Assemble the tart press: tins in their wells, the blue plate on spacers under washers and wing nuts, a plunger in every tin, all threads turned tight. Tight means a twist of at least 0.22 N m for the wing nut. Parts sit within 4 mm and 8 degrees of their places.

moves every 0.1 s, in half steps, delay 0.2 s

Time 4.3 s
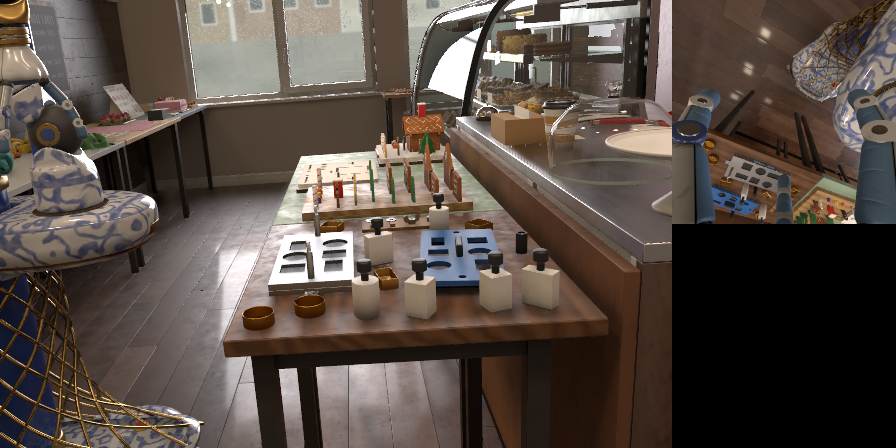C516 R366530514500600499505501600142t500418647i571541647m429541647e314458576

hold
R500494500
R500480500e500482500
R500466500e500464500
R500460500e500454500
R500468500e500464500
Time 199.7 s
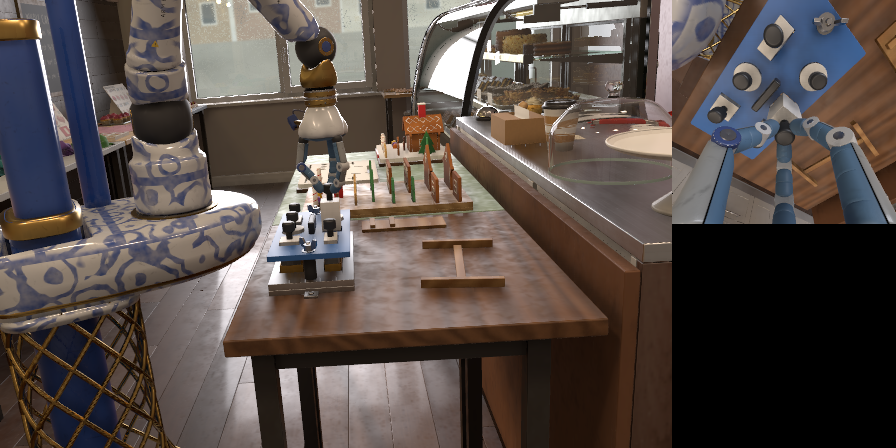C516 R491565538501600499598499518016t500486646i514508646m484509646e436449510

R500542500
R500540500
R499532502
R500516500
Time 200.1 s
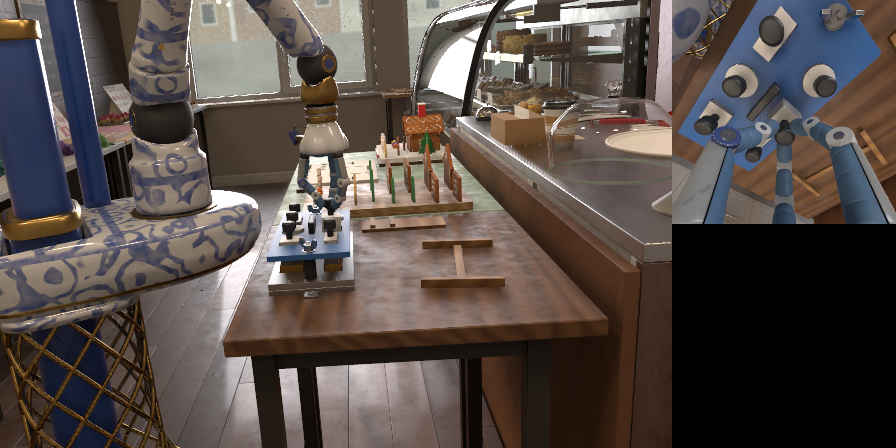C516 R491573538501600500598499518016t500486646i514508646m484509646e443451508

hold
R500500500t500510496i487491493m514492492
Rt500508496i490492494m512494493
Rt500506497i492494496m509495495
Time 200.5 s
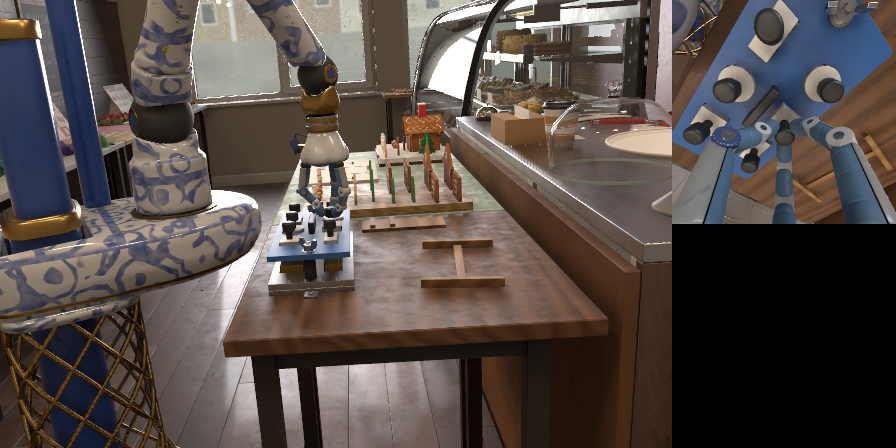C516 R492577538502600499598499518016t500486646i514508646m484509646e447453508

R500500500t500503499i497498499m503499499
R500502500t500500499i500501500m499500501
Rt500499499m499501500
Rt500499499i501501499m499501499
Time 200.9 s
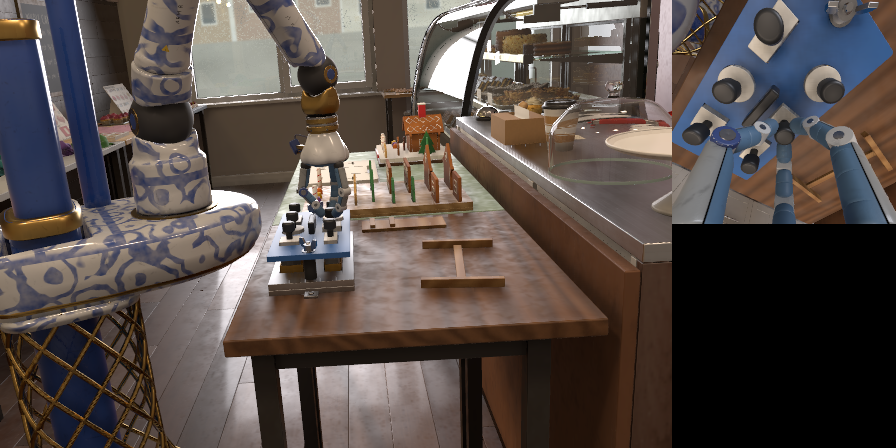C516 R492577538502600499598499518018t500484647i515508647m484510646e447453508

R500498500t500498500i502501499m498501499
R500492500t500494500i505503499m495503500
R500470500t500488500i510506500m490505500
R500446500t500484500i513508500m487507500
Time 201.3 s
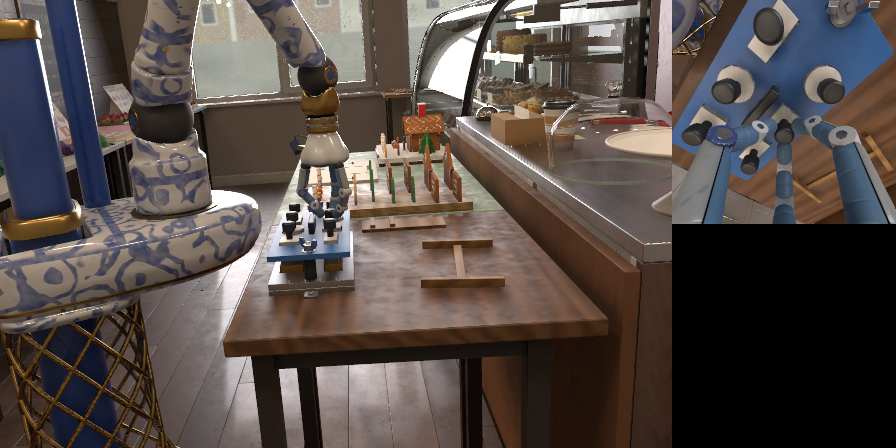C516 R492577538502600499598499518023t500482646i516509646m482511646e447453508

R501424498t500485500i513508500m487507500
R501414498i509505500m493504500
R500426500
R500448500500500500500
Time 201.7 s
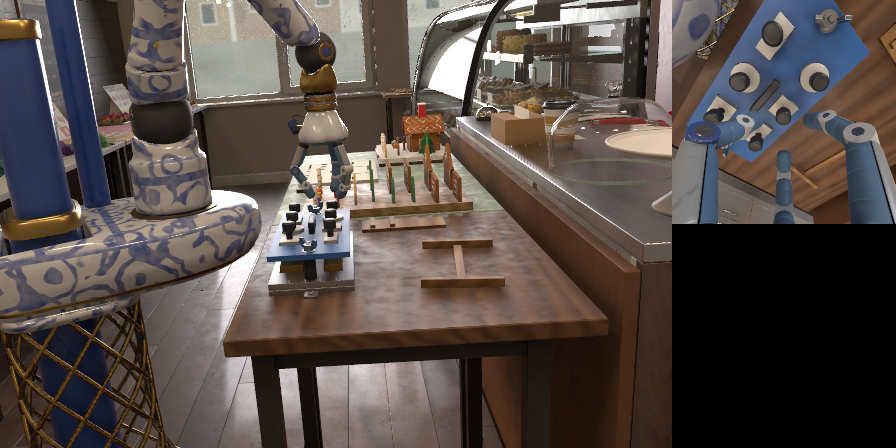C516 R492565538502600499598498518055t500465646i530517646m469518646e438449510

R500472500
R500488500
hold
hold
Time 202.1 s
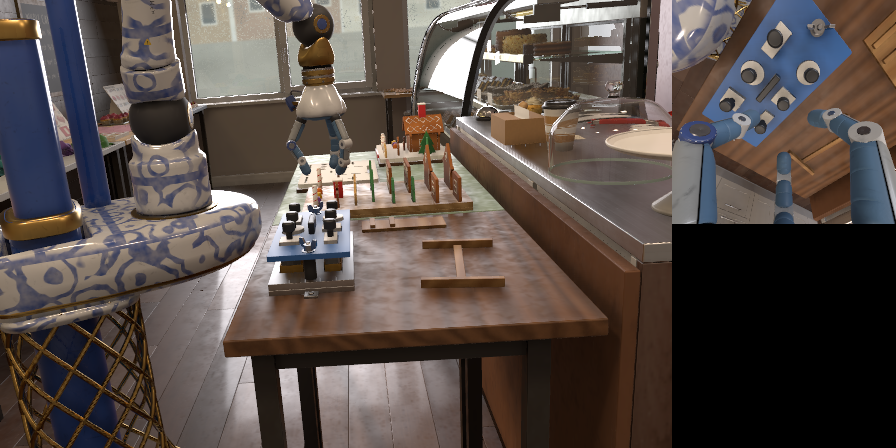C516 R491555538502600499598498518060t500462646i533519646m467519646e429447512

hold
hold
hold
hold
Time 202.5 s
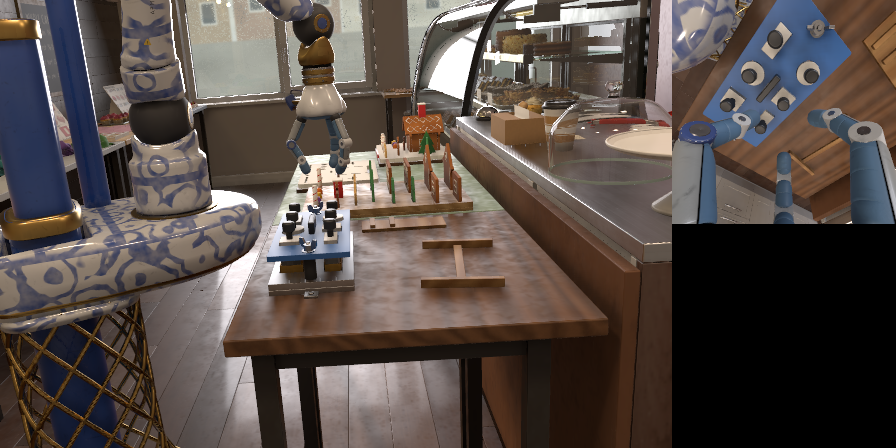C516 R491555538502600499598498518060t500462646i533519646m467519646e429447512

hold
hold
hold
hold
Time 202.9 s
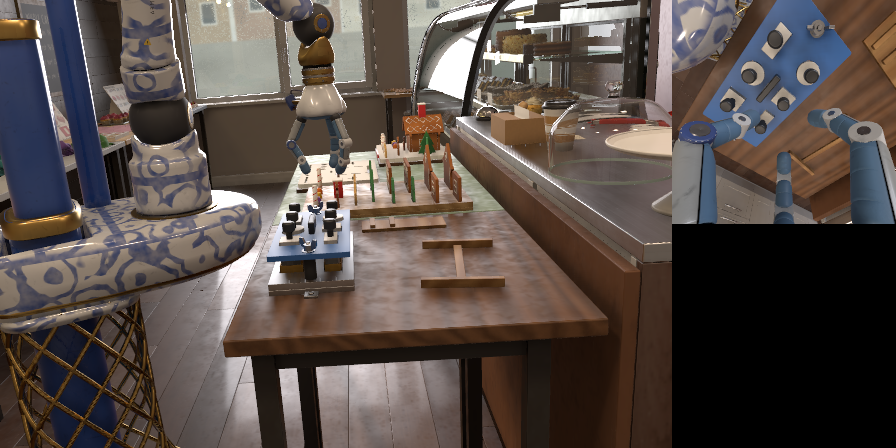C516 R491555538502600499598498518060t500462646i533519646m467519646e429447512

done
